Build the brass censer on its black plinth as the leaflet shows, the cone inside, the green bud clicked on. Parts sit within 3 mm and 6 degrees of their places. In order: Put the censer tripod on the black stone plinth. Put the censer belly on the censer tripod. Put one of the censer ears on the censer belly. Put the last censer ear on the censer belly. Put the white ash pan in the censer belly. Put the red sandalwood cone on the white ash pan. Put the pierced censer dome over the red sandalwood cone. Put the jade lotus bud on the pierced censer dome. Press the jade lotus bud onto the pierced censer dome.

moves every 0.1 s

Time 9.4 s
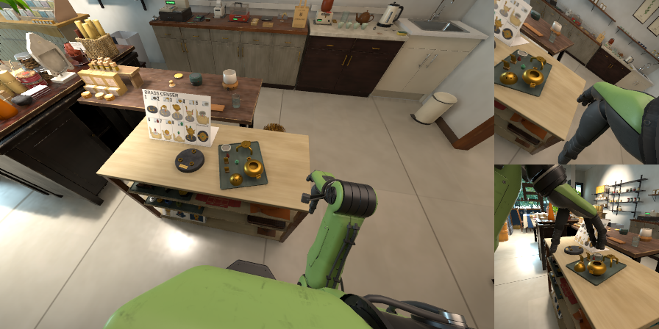C554 R553626313499600500518500598096t515488623i521606624m504606625r487607622e543634244 E511554

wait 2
Ri501500500r500489501
Ri502500500m501500500r500458494
Ri502500500m502500500r502437467
Rm502500500r503450448
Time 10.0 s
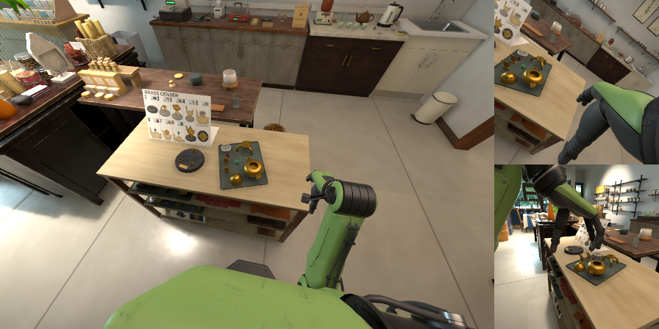C554 R553626313499600500518500598096t515488623i523605624m505606625r488562613e543634244 E511554

Rr502479458
Rr501496480
Rr500499493
Rr500500495
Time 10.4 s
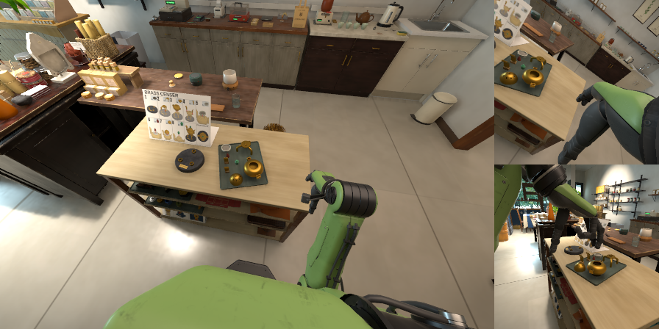C554 R553626313499600500518500598096t515488623i523606624m506606625r490539570e543634244 E511554

R500497500r500501496
R500491500e500491500
R500483500e500482499
R500476500e500477500
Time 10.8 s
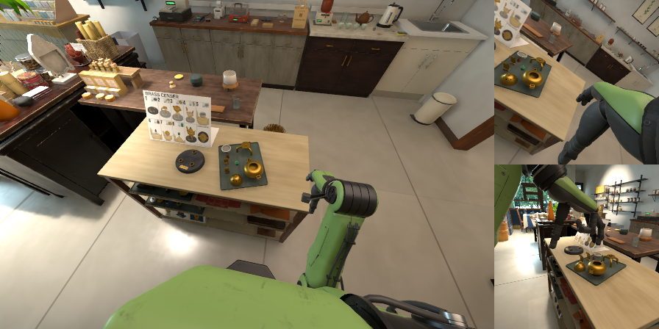C554 R553626313499600500518500598096t515488623i523606624m506606625r490540566e543633244 E511554

R499472500e501477506
R500474500e501478504
R500478500e500478500
R500479500e500478499
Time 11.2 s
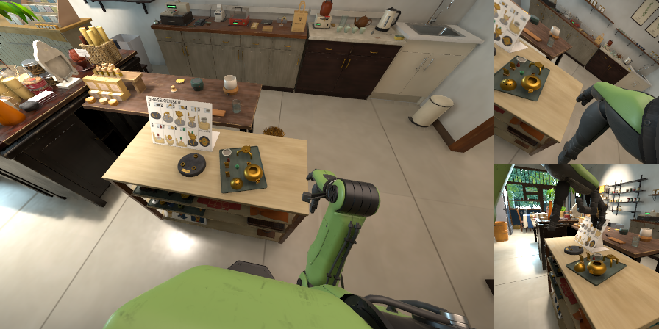C554 R553625313500600500519500598096t515488623i523606624m506606625r490540566e544634246 E511554

R500478500e500478500
R500481500e499479497
R500488500e499482492
hold
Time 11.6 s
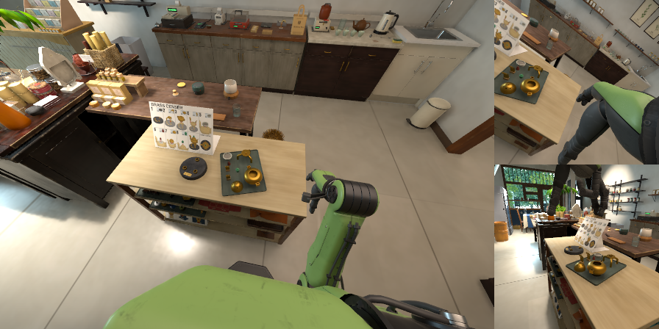C554 R553626313500600500519500598096t515488623i523606624m506606625r490540566e543634244 E511554

hold
hold
hold
hold
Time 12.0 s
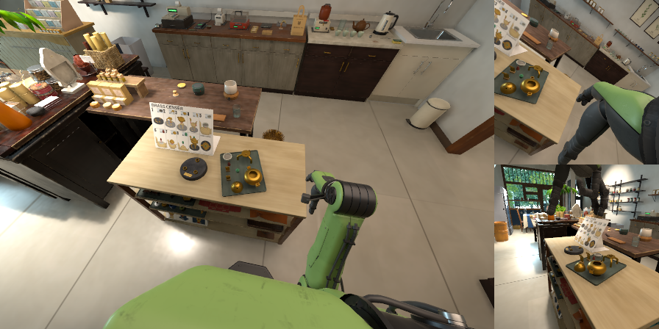C554 R553627313499600500519500598096t515488623i523606624m506606625r490540566e543634244 E511554

B500500503
B500500511
B500500525
R499500501 B500500540
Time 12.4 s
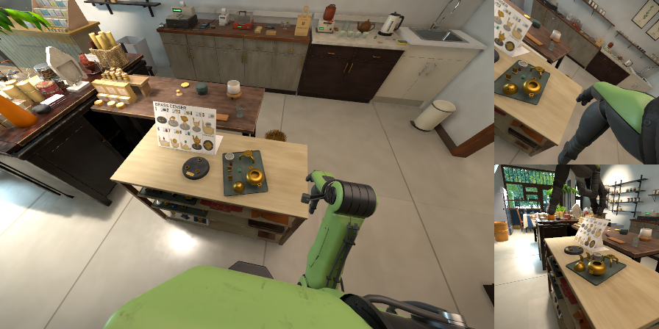C554 R553627313499600500519500598096t515488623i523606624m506606625r490540566e543634244 E511554

B500500553
B500500564
B500500571
R499499500 B500500577
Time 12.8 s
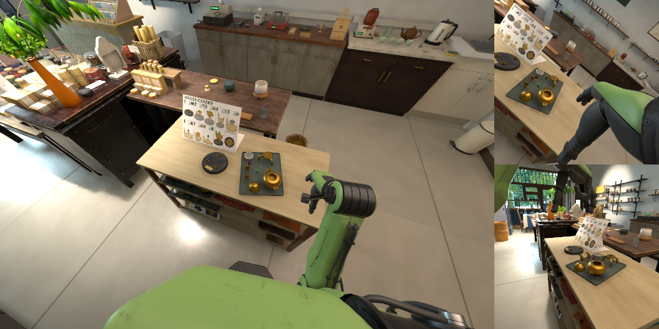C554 R552627313499600500518500598096t515488623i523606624m506606625r490540566e542634245 E511554

B500500579
B500500580
B500500576
B500500571
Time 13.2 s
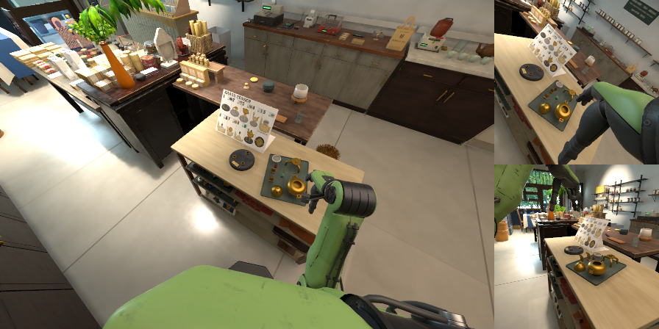C554 R552626313499600500518500598096t515488623i523606624m506606625r490540566e543634244 E511554

B500500562
B500500551
B500500539
B500500525
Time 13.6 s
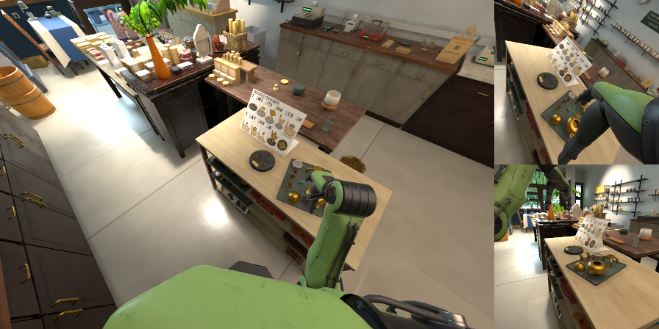C554 R552626313499600500518500598096t515488623i523606624m506606625r490540566e543634244 E511554

R500500499 B501500512
R501500499 B505500509
B513500517
B523501532
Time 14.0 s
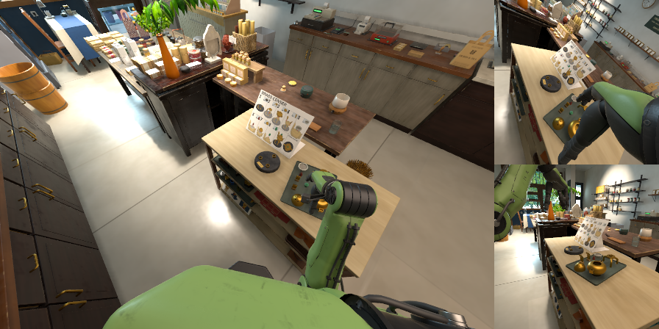C554 R553626313500600500518500598096t515488623i523606624m506606625r490540566e543634246 E511554

B533501546
R499502506 B541502558
B548503567
B552504575
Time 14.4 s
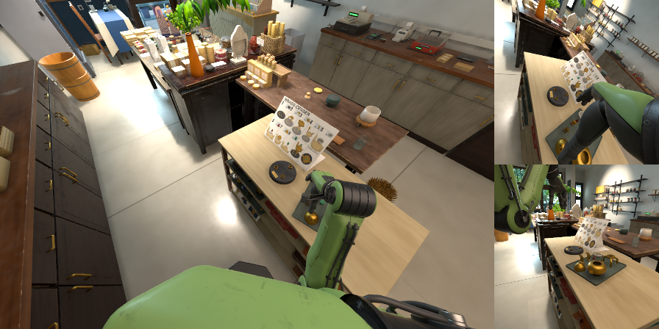C554 R552627313499600500518500598096t515488623i523606624m506606625r490540566e543634248 E511554

B555504577
B556504578
R498499500 B557504578
B554504576
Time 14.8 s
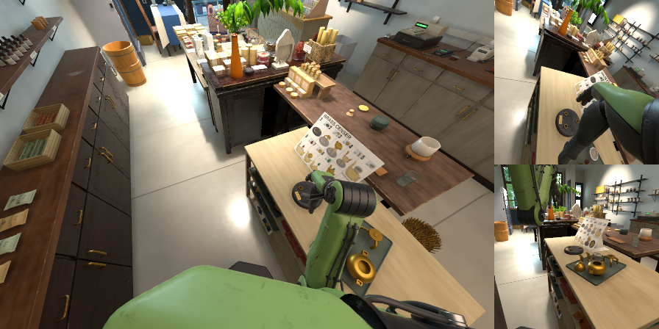C554 R552627313499600500518500598096t515488623i523606624m506606625r490540566e543634248 E511554

B549503570
B543503561
B536502549
R499499496 B528501537
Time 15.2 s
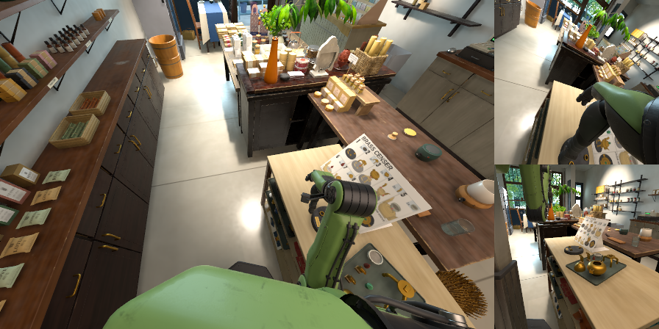C554 R552627313499600500518500598096t515488623i523606624m506606625r490540566e543634246 E511554

B517501523
B507501511
R500499496
hold
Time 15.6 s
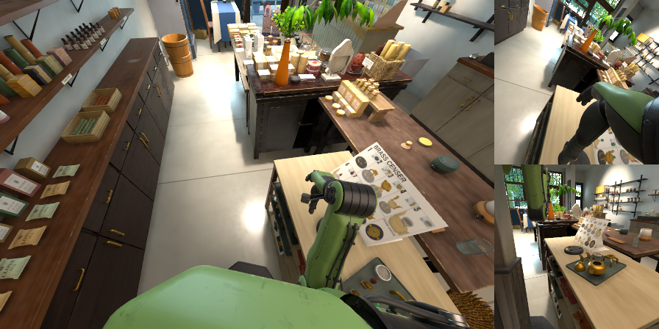C554 R552627313499600500518500598096t515488623i523606624m506606625r490540566e543634243 E511554

R500499499
hold
hold
hold
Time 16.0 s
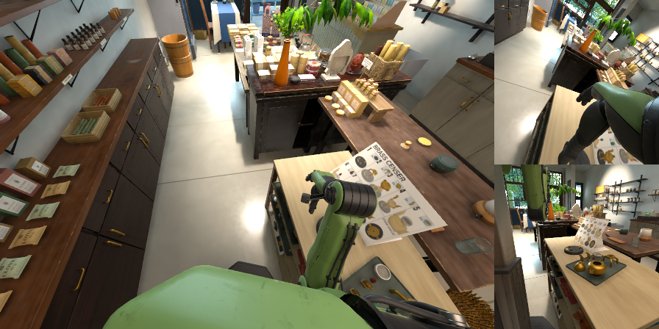C554 R553627313499600500518500598096t515488623i523606624m506606625r490540566e543634243 E511554

hold
hold
B500500500 E493500
E473500
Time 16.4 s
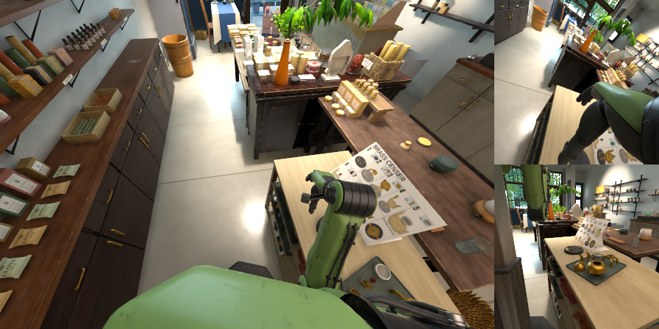C554 R552626313499600500518500598096t515488623i523606624m506606625r490540566e543634244 E510554

E442500
E408500
E377500
E356500
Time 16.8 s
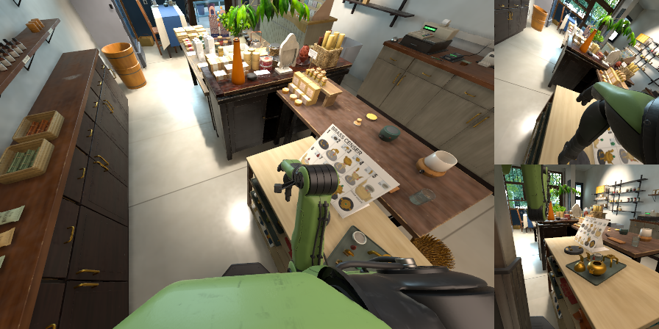C554 R525627326499600500487500599096t515488623i523606624m506606625r490540566e538634257 E493554

E347500
E349500
E365500
E390500
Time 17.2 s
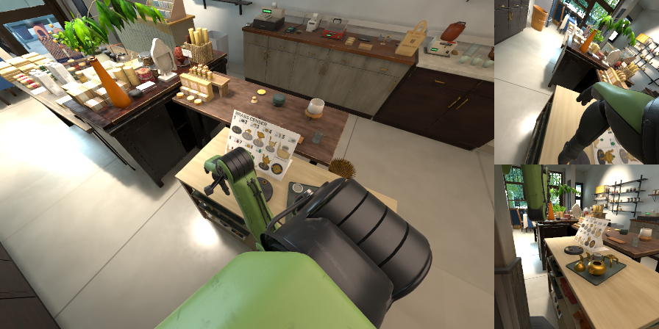C554 R466627324500600500432500573096t515488623i523606624m506606625r490540566e516634275 E457554

E425500
hold
hold
hold
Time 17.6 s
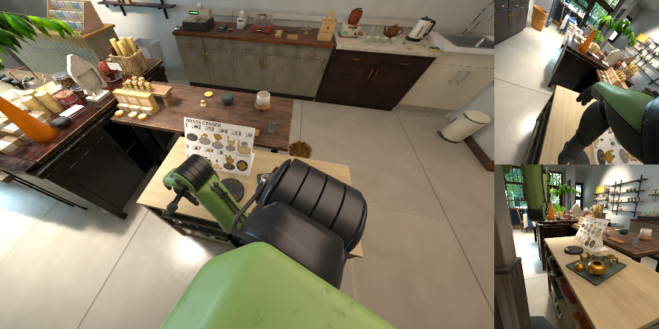C554 R444627313500600499416500554096t515488623i523606624m506606625r490540566e505634279 E442554

hold
hold
hold
hold
R506508505505494495500t500508501i500489501m500492500
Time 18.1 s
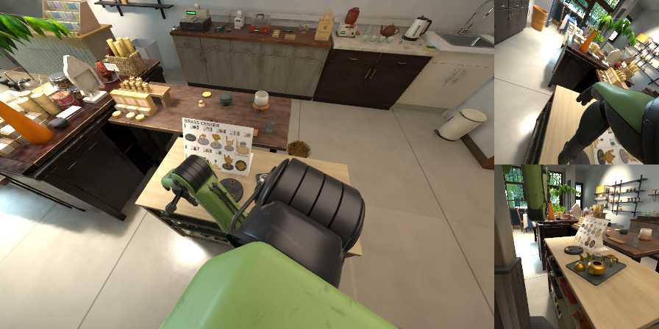C554 R444627313500600500415500553096t515488623i523605624m506606625r490540566e505634279 E442554

R513518512510489490500t500512501i500485501m500488500
R523527519509496491500t500512501m500488500
R531530524506508495500t500505500m500495500
R538533527504514497500t500505500m500495500
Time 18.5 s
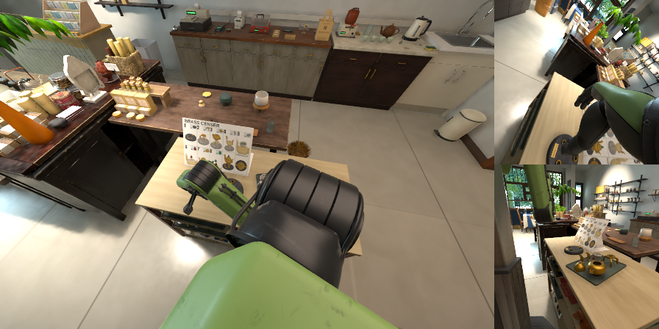C554 R453636320511599510414504550077t515500624i523591625m506594625r490540566e519635282 E442554

R540534528504515498500t500505500i500498500m500498500
R539533527504514498500t500512501i500494501m500494500r500500498
R540532527503514499500t500501500i501500500m500498500r500499500
R540531528503513499500r500500501
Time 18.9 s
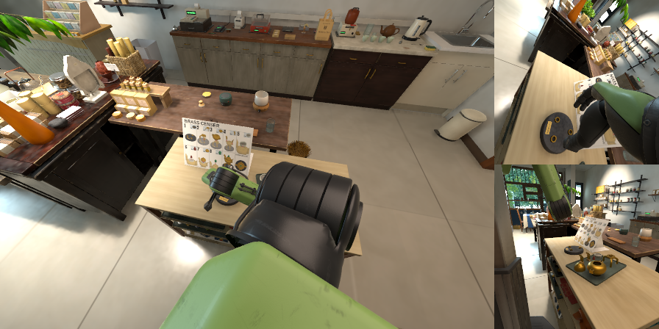C554 R471651332516598512428503569066t515507625i524588626m506589625r490540565e546628291 E442554

R541531528503512499500m500501500r500500501
R542530528502512499500t500497500i500501500
R543529528501512500500
R543528529501512501500
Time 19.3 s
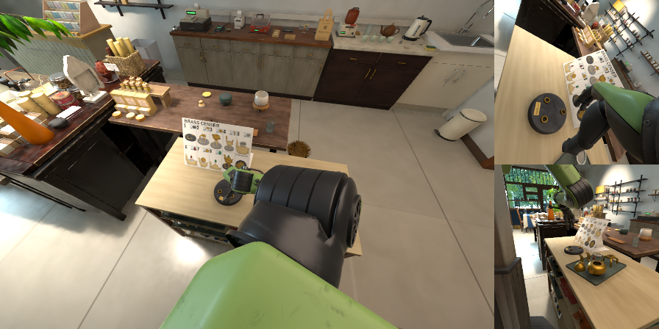C554 R488664343519597511440502580072t515503625i524590625m506590625r490540566e565614302 E442554

R544526529501511501500
R545525529500511501500
R545523528500511501500
R546522528499510502500
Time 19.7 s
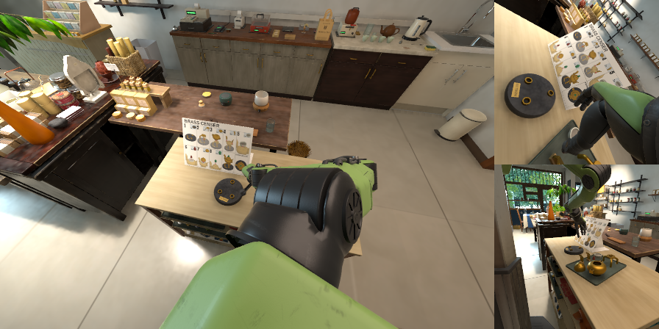C554 R505673353519598509452502588072t515503625i524590625m506590625r490540566e575597312 E442554

R546520528499510503500
R548518528498511503500
R549517528498511503500
R550515527498511503500
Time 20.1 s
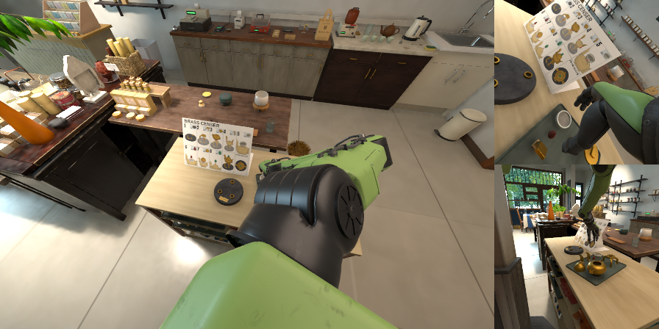C554 R527682366515599503467502594072t515503625i524590625m506590625r490540566e578584320 E442554

R550512526498511504500
R551509526497511504500
R552508525497511504500
R548509522498509505500
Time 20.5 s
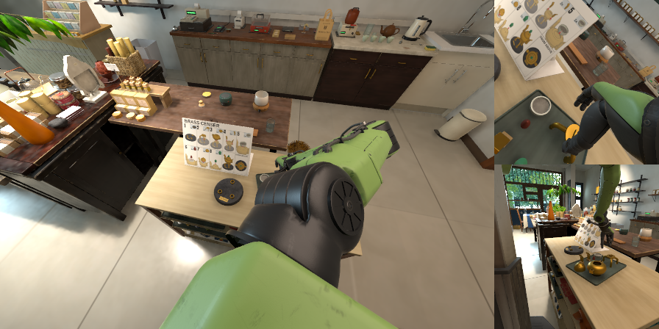C554 R545686375510599498480504598072t515503625i524590625m506590625r490540566e578576324 E442554

R540510517499506505500
R525513509500502504500
R509515502502499502500
R500512499
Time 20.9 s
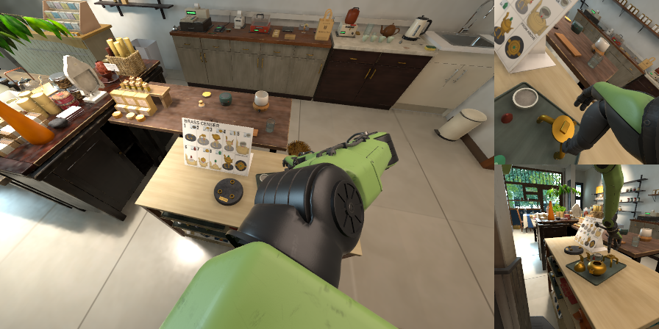C554 R556691379504600496484504599072t515503625i524590625m506590625r490540566e579581320 E442554

R498505500501499500500
hold
hold
R500505499
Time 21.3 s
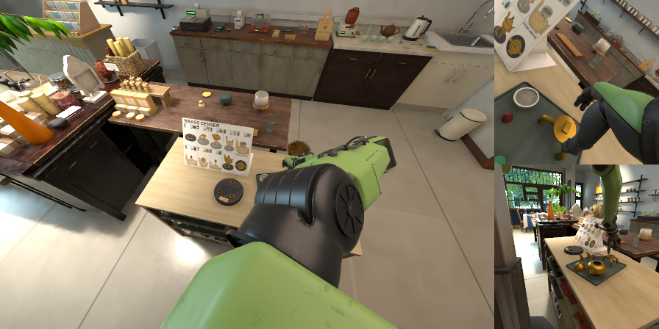C554 R556692379504600497483503598072t515503625i524590625m506590625r490540566e579584319 E442554

R501511497501500500500
R501517496501499500500
R500519498502499500500
R499517499
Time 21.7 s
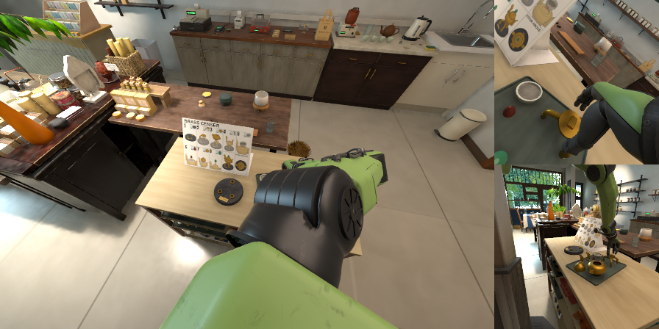C554 R556699378504600499482501598072t515503625i524590625m506590625r490540566e578591314 E442554

R499513500501500500500
hold
R500503500
hold
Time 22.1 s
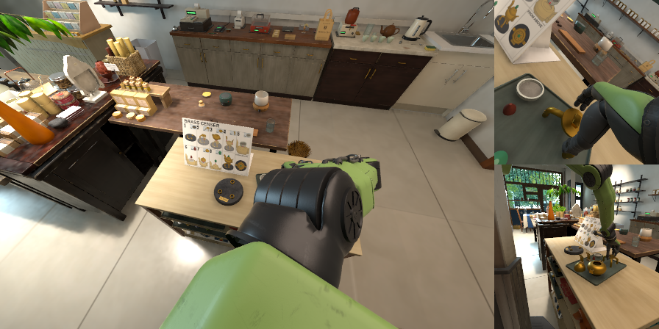C554 R556702378504600500482501598072t515503625i524590625m506590625r490540566e576596312 E442554

hold
Rt500503500i500496500m500496500
Rt500504500m500495500
Rt500504500i500495500m500495500
Rt500504500i500495500m500495500
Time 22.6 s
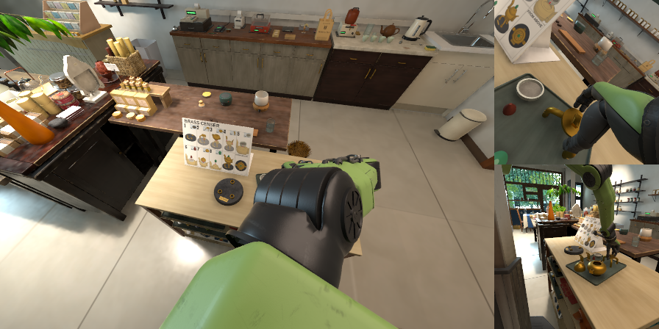C554 R556702378504600500482501598063t515507625i524585625m506585625r490540566e576596312 E442554

Rt500504500i500495500m500495500
Rt500504500i500495500m500495500
Rt500504500i500495500m500495500
Rt500504500i500495500m500495500
Rt500504500i500495500m500495500
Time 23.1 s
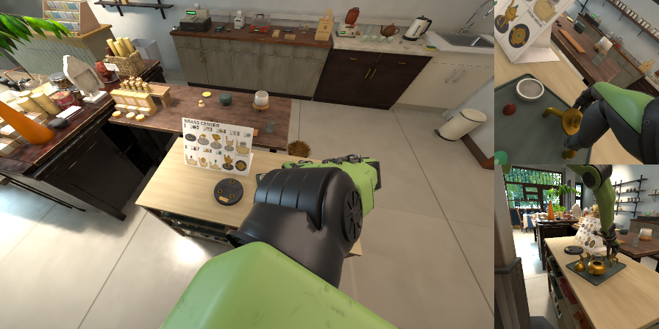C554 R556702378504600500482501598052t515511625i524578626m506578626r490540566e576596312 E442554

Rt500505499i499497499m500497499
Rt501517498i499493499m500493498r500500497
Rt502527495i499488498m500488496
Rt502529494i499486498m500487496r500500497
Rt502530494i498484498m500485496r500500497
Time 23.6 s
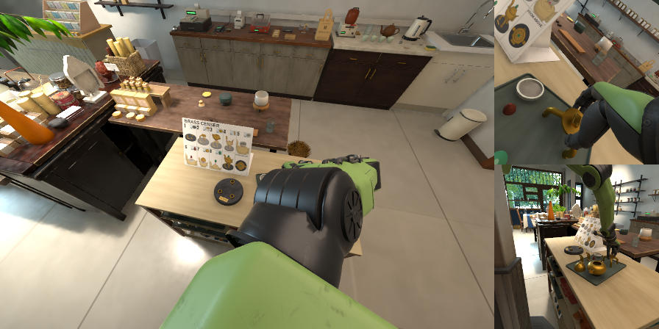C554 R556702378504600500482501598049t515514624i524578625m506577625r490540564e576596312 E442554

Ri498484497r500500497
Rr500500497
Rm500485496r500501497
R500497500
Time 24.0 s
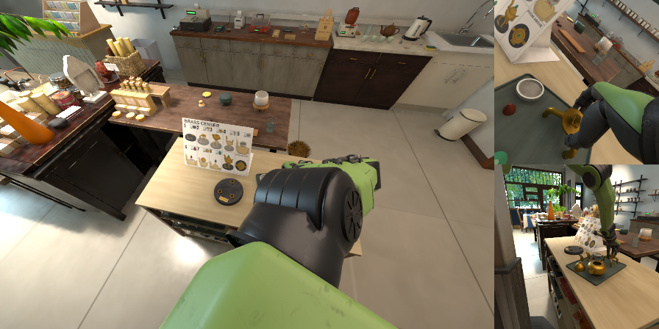C554 R556702378504600500482501598048t515513624i524577625m506577625r490540559e576596312 E442554

R500488500499501500500r500501497
R498477501498502500500
R491469500499507499500
R483467495500512497500t503531493r500501499
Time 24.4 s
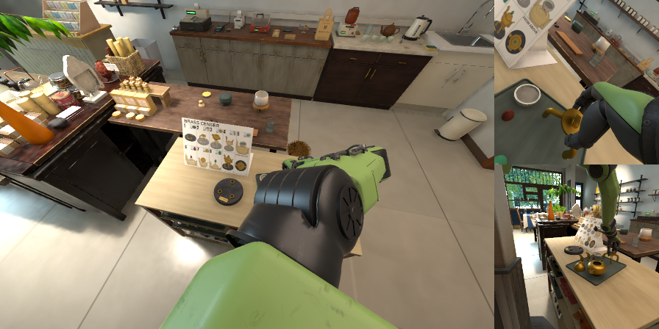C554 R556696378504600498484502599049t515513624i524577625m506576625r490541557e579587316 E442554

R473471489503515497500
R467477484505517497500
R464478481507519498500
R464477480507520499500
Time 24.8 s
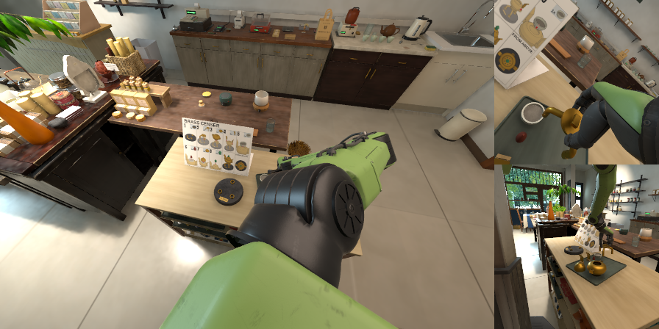C554 R543684373508600503510496599048t516513624i524577625m506576625r490542556e579582320 E442554

R465476479507521501500
R465477480506523502500
R465481482504524503500
R465487485502525504500
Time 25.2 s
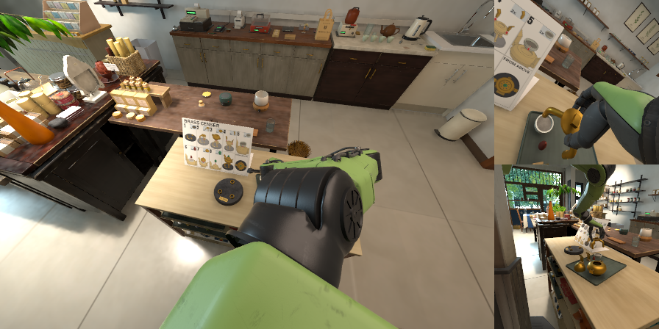C554 R528675366508599510541488590048t516513624i524577625m506576625r490542556e575594315 E442554

R467493489500525505500
R468498492499525506500
R469503495498525506500
R469507497497524506500
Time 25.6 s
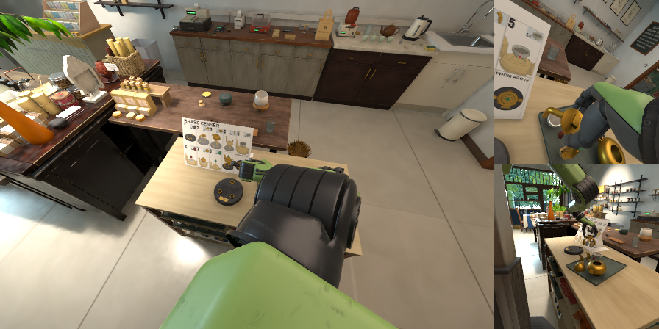C554 R515675363503600507571493570048t516513624i524577625m506576625r490542556e561612309 E442554

R468509499497524506500
R468511501497524505500
R468512503496525504500
R467513503496525503500
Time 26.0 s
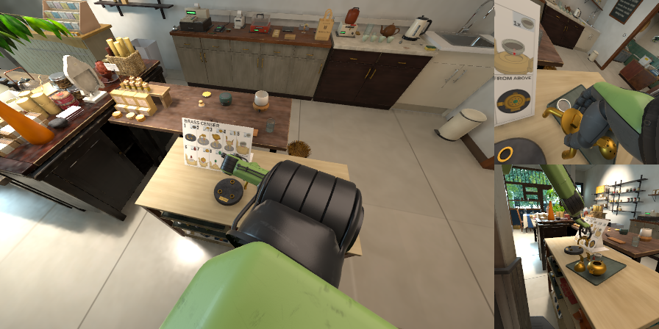C554 R504679363498600503589500546048t516513624i524577625m506576625r490542556e540623309 E442554

R466512503496525502500
R466511503496525501500
R466510502497525500500
R466508500497525498500
